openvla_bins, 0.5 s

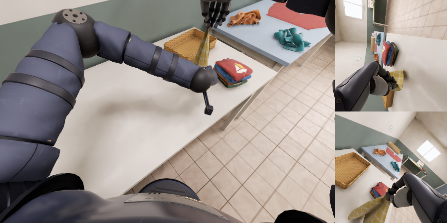R 154 -327 492, 17 42 89, 72 -68 18, 0, tips 15 41 124, 21 47 125, 8 49 126, -13 47 122, -28 49 109. L 142 -125 599, -26 -7 96, -92 33 -22, 0, tips 13 -42 124, 21 -48 125, 5 -49 127, -13 -47 122, -27 -49 109. Base. Head 8 56. Camera 557, 0 -56 -83

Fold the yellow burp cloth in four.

126 128 135 125 111 108 0 128 128 128 128 128 128 128 128 128 128 128 128 128 128 128 122 138 101 108 145 138 1 128 128 128 128 128 128 128 128 128 128 128 128 128 128 128 128 128 128 128 128
